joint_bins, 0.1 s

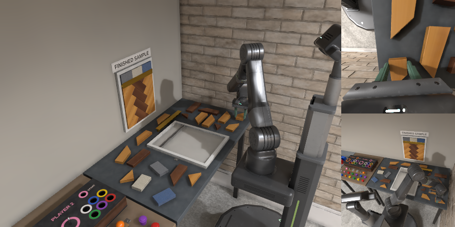R joints 50 42 92 0 47 -146, 314 -410 32, 0 0 -100, 100 10 0, 49. Torso joints 407. Base. Camera -152 1126 946, 49 -72 -49, -84 -54 -5

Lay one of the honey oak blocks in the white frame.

125 122 131 128 131 139 101 128 128 128 128
